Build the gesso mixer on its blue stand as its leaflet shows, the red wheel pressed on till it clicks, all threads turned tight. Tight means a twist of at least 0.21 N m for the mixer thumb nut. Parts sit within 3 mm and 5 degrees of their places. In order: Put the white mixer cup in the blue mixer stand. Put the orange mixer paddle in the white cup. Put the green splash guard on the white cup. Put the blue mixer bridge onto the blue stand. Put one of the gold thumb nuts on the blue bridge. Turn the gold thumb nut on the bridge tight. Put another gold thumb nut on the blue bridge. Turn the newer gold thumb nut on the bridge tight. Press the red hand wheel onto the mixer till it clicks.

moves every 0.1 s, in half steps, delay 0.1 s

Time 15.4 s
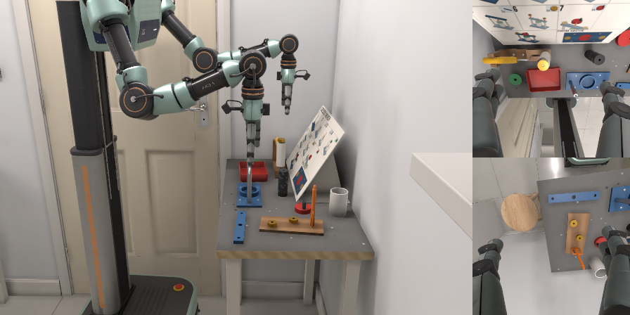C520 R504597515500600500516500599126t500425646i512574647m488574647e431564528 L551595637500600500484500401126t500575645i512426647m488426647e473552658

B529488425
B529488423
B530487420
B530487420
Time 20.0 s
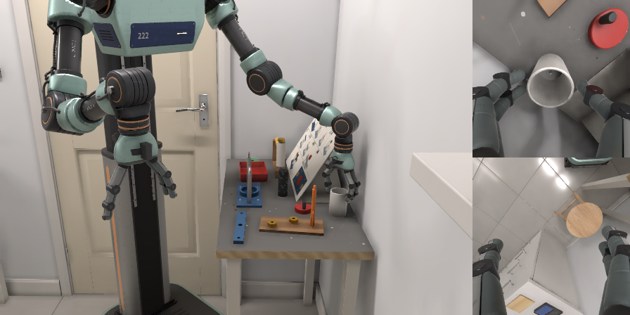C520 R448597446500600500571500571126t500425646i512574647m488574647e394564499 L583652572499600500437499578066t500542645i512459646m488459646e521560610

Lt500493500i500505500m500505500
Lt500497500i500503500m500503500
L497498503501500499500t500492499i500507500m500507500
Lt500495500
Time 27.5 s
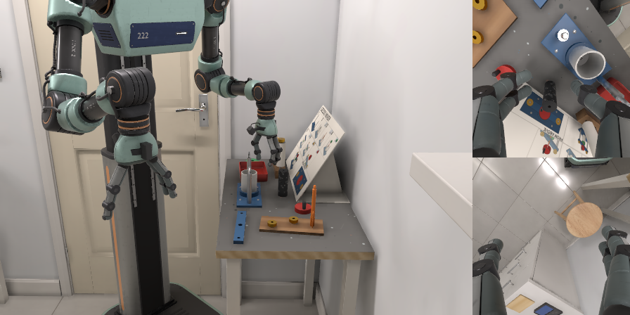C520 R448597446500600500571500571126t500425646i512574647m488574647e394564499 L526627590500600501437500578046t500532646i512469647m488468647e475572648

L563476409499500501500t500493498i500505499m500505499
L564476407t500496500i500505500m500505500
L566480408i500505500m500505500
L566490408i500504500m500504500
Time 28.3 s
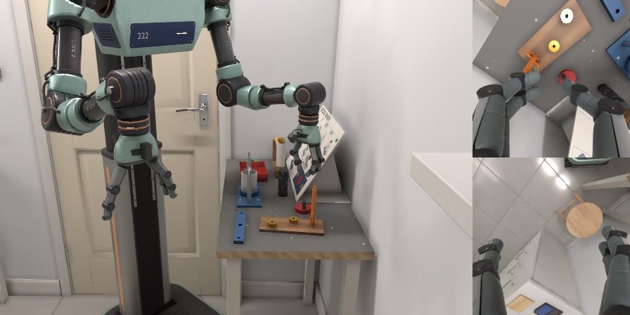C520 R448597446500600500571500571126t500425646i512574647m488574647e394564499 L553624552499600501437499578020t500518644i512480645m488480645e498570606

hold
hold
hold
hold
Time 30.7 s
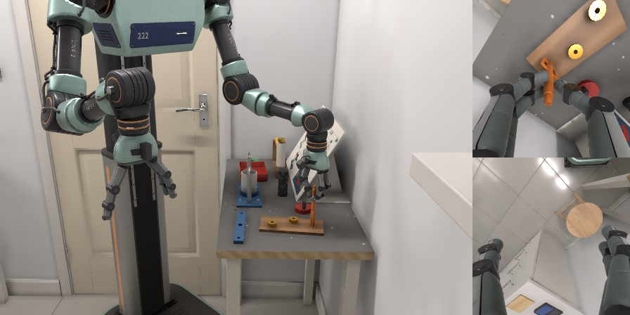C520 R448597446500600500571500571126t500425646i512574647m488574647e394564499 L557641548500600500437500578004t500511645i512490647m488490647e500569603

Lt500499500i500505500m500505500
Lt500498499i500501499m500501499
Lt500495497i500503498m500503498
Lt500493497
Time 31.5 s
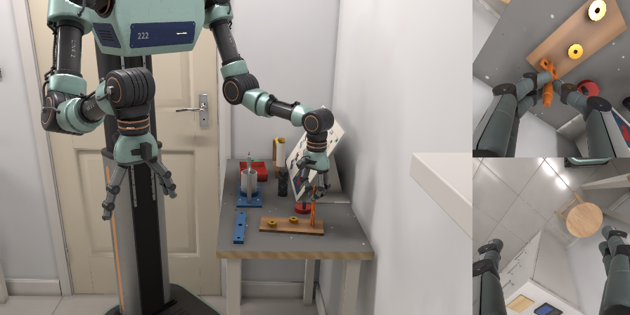C520 R448597446500600500571500571126t500425646i512574647m488574647e394564499 L557641548500600500437500578000t500509645i512492646m488491646e500569603

hold
L499462501
L496426507
L483412528
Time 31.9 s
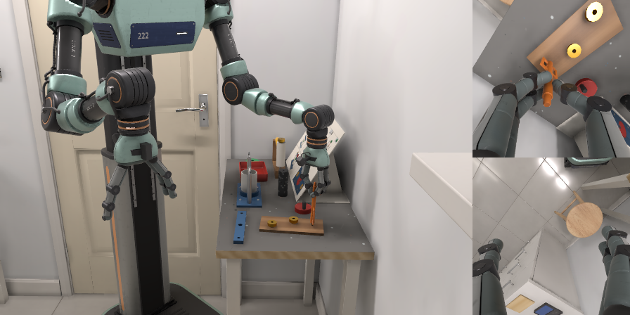C520 R448597446500600500571500571126t500425646i512574647m488574647e394564499 L556633548500600500437500578000t500509645i512493646m488491646e499569604

L463416553500498500500
L446434572500496500500
L437452586501496501500
L433470593501496501500
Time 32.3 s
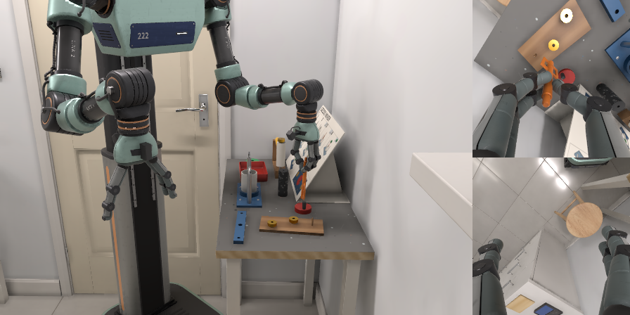C520 R447597446500600500571500571126t500425646i512574647m488574647e394564499 L546619561500600499435501576000t500509645i512493646m488491646e491574618

L430478596
L430484593501498501500
L429488595501496501500
L429488597
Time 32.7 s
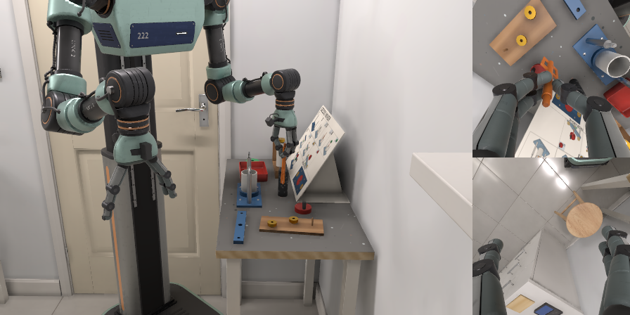C520 R448597446500600500571500571126t500425646i512574647m488574647e394564499 L531615581501600500434501575000t500509645i512493646m488491646e480573640

L429488597501496501500
L432496594
L430502593500496503500
L434508583
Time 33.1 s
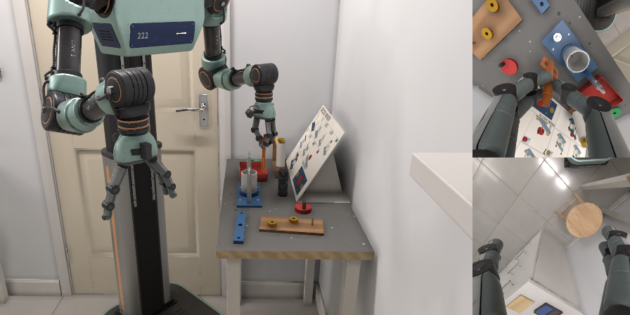C520 R448597446500600500571500571126t500425646i512574647m488574647e394564499 L516614601500600500432500573000t500509645i512493646m488491646e475562668

L442510568
L465506539
L485502514
hold
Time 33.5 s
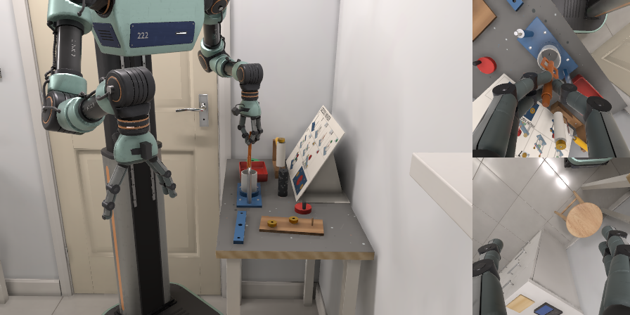C520 R448597446500600500571500571126t500425646i512574647m488574647e394564499 L508616610500600500431500573000t500509645i512493646m488491646e473552681

hold
L499510499498500496500
L497522497497500495500
L494540500498500496500
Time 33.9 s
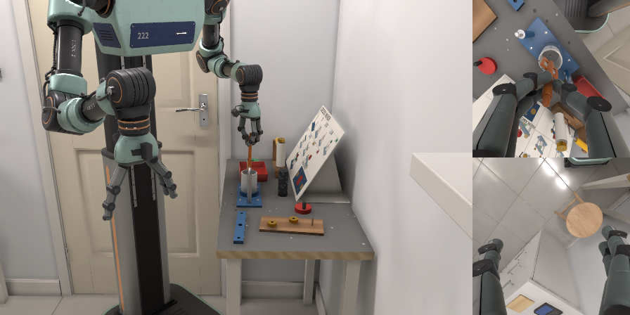C520 R448597446500600500571500571126t500425646i512574647m488574647e394564499 L508618609501600499431502573000t500509645i512493646m488491646e469553679

L496554502
L497560500
L500554500
L500544500
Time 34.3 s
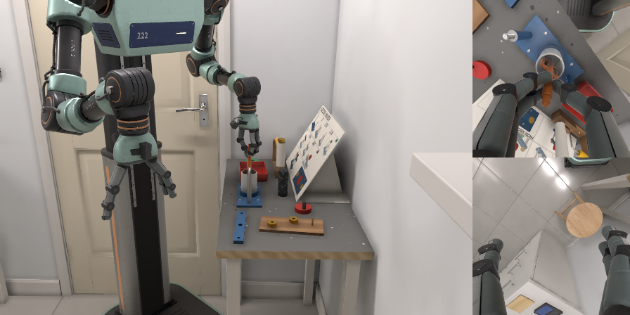C520 R448597446500600500571500571126t500425646i512574647m488574647e394564499 L508630609502600499431502573000t500509645i512493646m488491646e461557673

L499532501499500499500
L500530503
L497532503
L499526501
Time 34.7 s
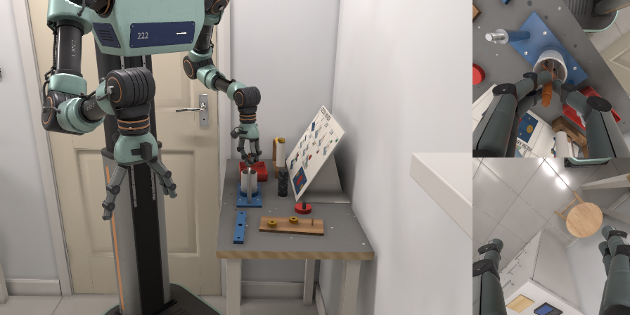C520 R448597446500600500571500571126t500425646i512574647m488574647e394564499 L508638609502600499431503573000t500509645i512493646m488491646e459558670

L499516501
L500508500
hold
hold
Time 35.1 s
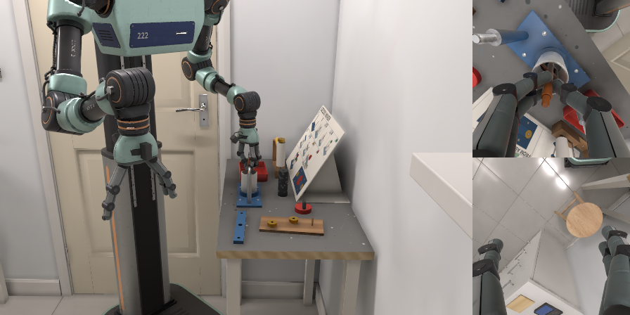C520 R448597446500600500571500571126t500425646i512574647m488574647e394564499 L508640609503600499431503573000t500509645i512493646m488492646e458559669

hold
Lt500497499i500502499m500503499
Lt500504500i500495500m500496500
Lt500512500i500488500m500489500
Lt500514500i500486500m500487500
Li500486501m500487501
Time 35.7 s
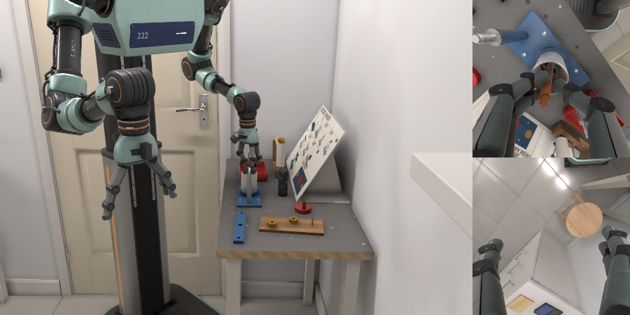C520 R448597446500600500571500571126t500425646i512574647m488574647e394564499 L508640609503600499431503573020t500520645i512482646m488482646e458559669

Li500493501m500493501
Lm500498500
hold
Li500501500
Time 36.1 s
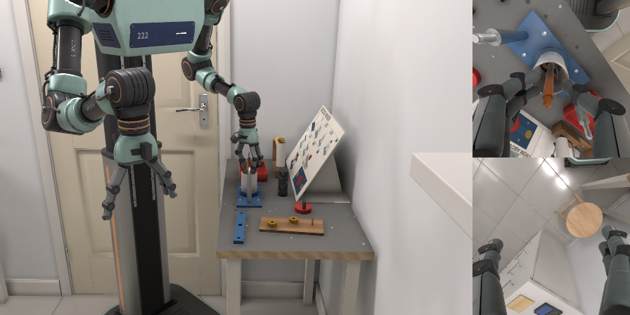C520 R448597446500600500571500571126t500425646i512574647m488574647e394564499 L508640609503600499431503573028t500523645i512477647m488478647e458559669

hold
hold
L499470501
L500438503
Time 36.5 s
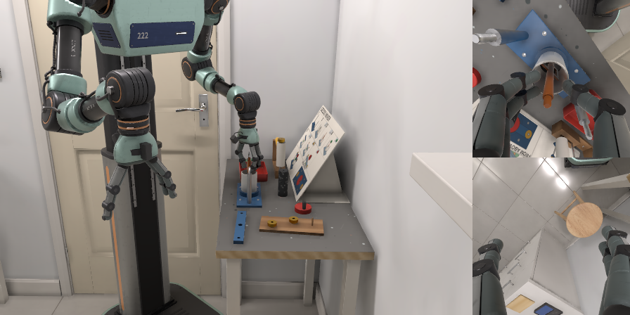C520 R448597446500600500571500571126t500425646i512574647m488574647e394564499 L508638609503600499431503573028t500523645i512478647m488478646e459558670

L506420505501496501500
L516418506500494503500t500505500i500495500m500495500
L542438508502490504500t500513500i500487500m500487500
L556468510503488505500t500521500i500479500m500479500
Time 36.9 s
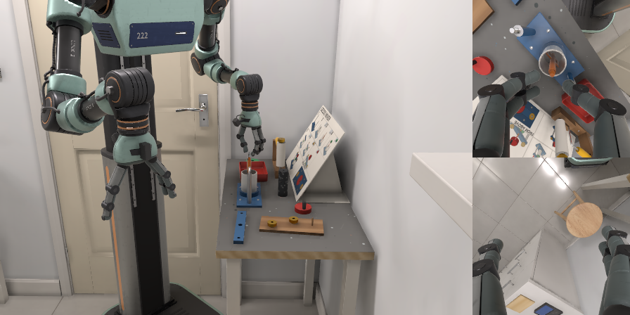C520 R447597446500600500571500571126t500425646i512574647m488574647e394564499 L512622610501600499428502570036t500527645i512474647m488474647e473553679

L544486507502490504500t500519500i500481500m500481500
hold
hold
hold
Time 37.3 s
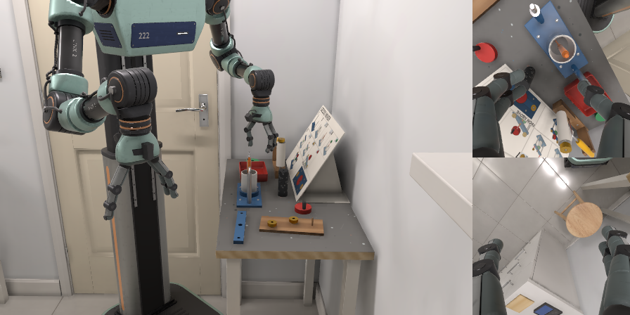C520 R448597446500600500571500571126t500425646i512574647m488574647e394564499 L518621611499600500425499567072t500546645i512456647m488456647e484550682

hold
hold
B498497500
B492487499
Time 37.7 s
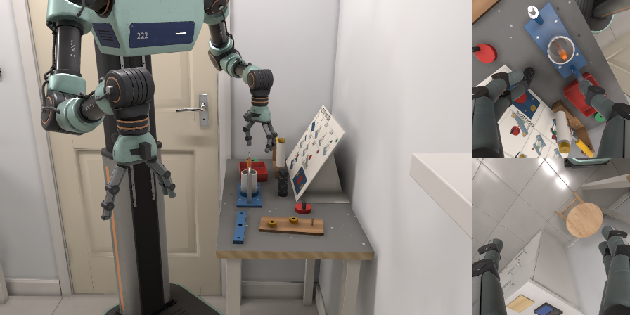C520 R447597446500600500571500571126t500425646i512574647m488574647e394564499 L517621611499600500425500567073t500546645i512456647m488456647e483550682

B484473499
B476461499
B472454499
B471453498
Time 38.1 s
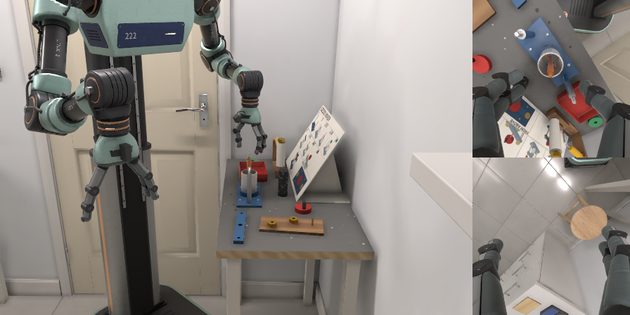C520 R427597441500600500571500570126t500425646i512574647m488574647e376564495 L497621606500600500426500567073t500546645i512456647m488456647e466550678

B476460499
B482471499
B490484500
hold
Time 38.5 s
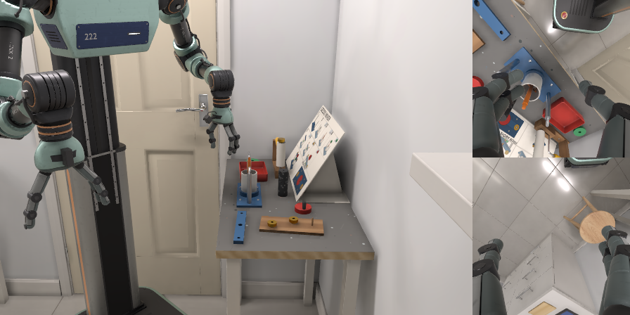C520 R413597438501600500571499570126t500425646i512574647m488574647e361564492 L484620602500600500426500567073t500546645i512456647m488456647e452550674

hold
hold
hold
hold
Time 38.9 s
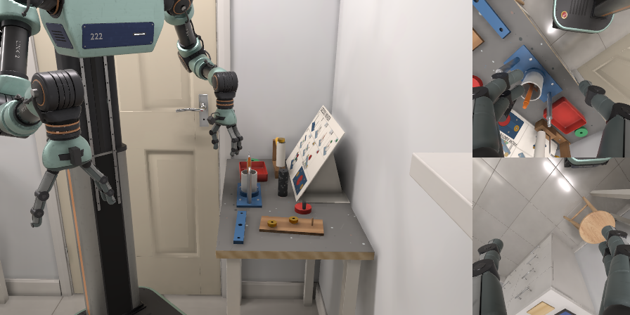C520 R416597439500600500571500570126t500425646i512574647m488574647e362564491 L487621603499600500426499567073t500546645i512456647m488456647e453550674

hold
hold
hold
hold
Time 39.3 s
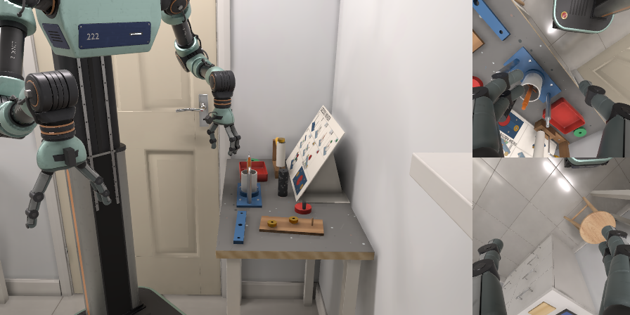C520 R415597438500600500571500570126t500425646i512574647m488574647e362564491 L485621603500600500426500567073t500546645i512456647m488456647e452550674

hold
L528490514500496500500
L558486528500492500500
L581500542500490500500
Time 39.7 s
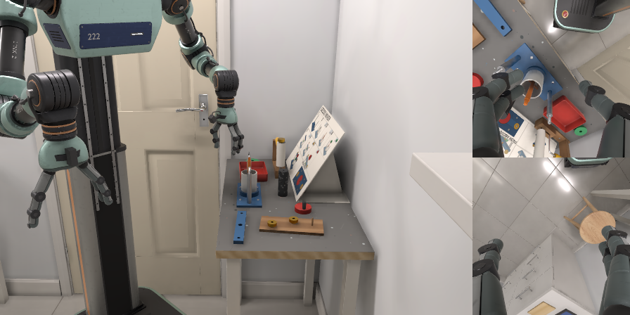C520 R415597438500600500571500570126t500425646i512574647m488574647e362564491 L494619606500600500424500564073t500546645i512456647m488456647e465542678

L586518554500486500500
L579534565500484500500
L562548571499484499500
L542558577499484499500
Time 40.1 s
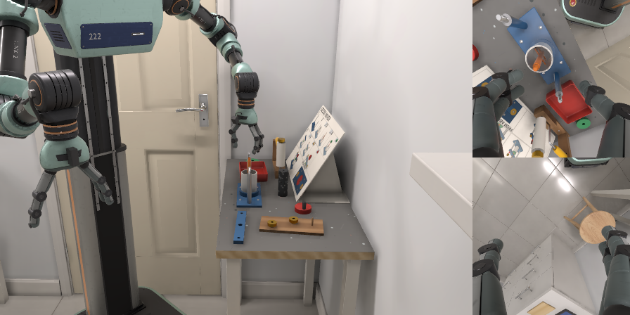C520 R415597438500600500571500570126t500425646i512574647m488574647e362564491 L510628620499600500417499555073t500546645i512456647m488456647e482526680

L525560583499484499500
L514560590500484500500
L509556593501484499500
L507550597501484499500
